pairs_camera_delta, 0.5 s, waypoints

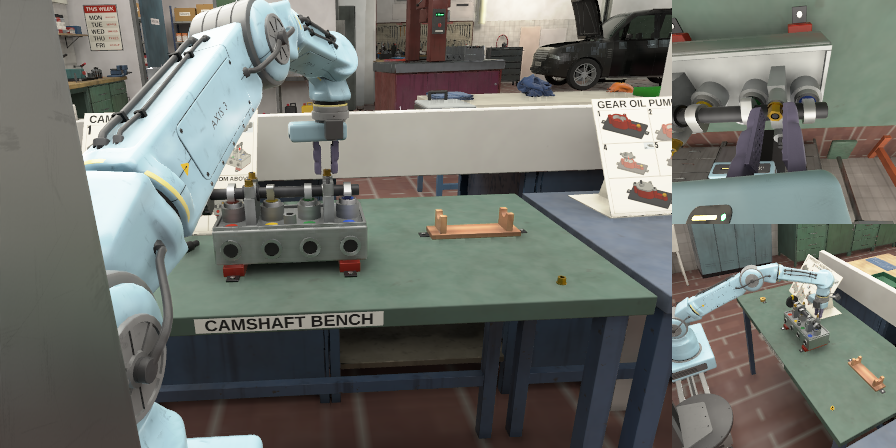R -9 -110 946, 1 94 33, 98 -8 18, 20. Base. Camera 395, -2 -94 -34

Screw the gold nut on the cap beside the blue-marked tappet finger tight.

position x=-6 y=-2 z=+7 rotation rx=-0.7 ry=-57.5 rz=-20.4 | base forward=+0 left=+0 turn_left=+0.0
